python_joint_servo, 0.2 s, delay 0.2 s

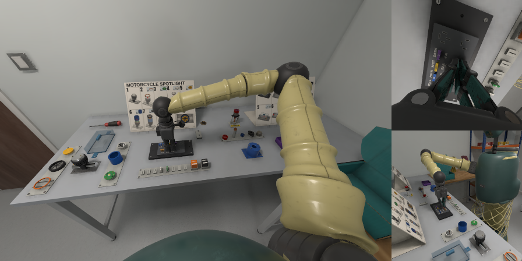R joints 113 38 69 119 104 76 -2, 617 -67 42, -1 0 -100, -98 21 1, 4. Torso joints 495. Base. Head -20 39. Camera 131 -30 534, 73 -27 -63, -34 -94 0
arm.servo_j([1.974, 0.661, 1.209, 2.076, 1.810, 1.330, -0.034])
arm.gripper.move(0.004)
torso.move(0.495)
base.move(0.000, 0.000, 0.000)
head.move(-0.350, 0.680)

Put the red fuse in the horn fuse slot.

arm.servo_j([1.977, 0.660, 1.207, 2.079, 1.802, 1.330, -0.029])
arm.gripper.move(0.019)
